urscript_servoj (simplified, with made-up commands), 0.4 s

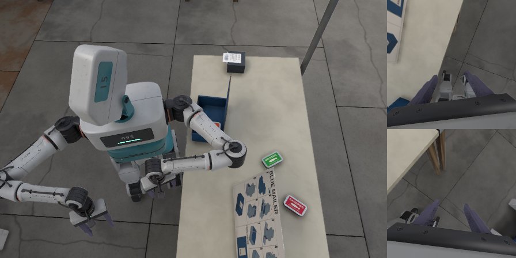R joints 101 51 -95 125 85 -85 59, 425 -191 998, 24 0 -97, 25 -97 6, 78. L joints 98 33 -85 125 100 -94 107, 325 92 1016, 2 1 -100, 23 -97 0, 88. Torso joints 386. Base. Camera 707 190 2208, -48 7 -87, 20 98 -3
right: servoj([1.7711, 0.8984, -1.6565, 2.1775, 1.4769, -1.4878, 1.0279])
right: rq_move(99)
left: servoj([1.7150, 0.5694, -1.4784, 2.1889, 1.7523, -1.6435, 1.8605])
left: rq_move(79)
set_torso([0.386])
set_base([0.000, 0.000, 0.0000])

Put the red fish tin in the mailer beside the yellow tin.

right: servoj([1.7713, 0.8974, -1.6562, 2.1775, 1.4770, -1.4881, 1.0288])
left: servoj([1.7951, 0.8160, -1.3864, 2.1578, 1.8418, -1.7706, 1.6743])
set_base([0.000, 0.000, 0.0001])
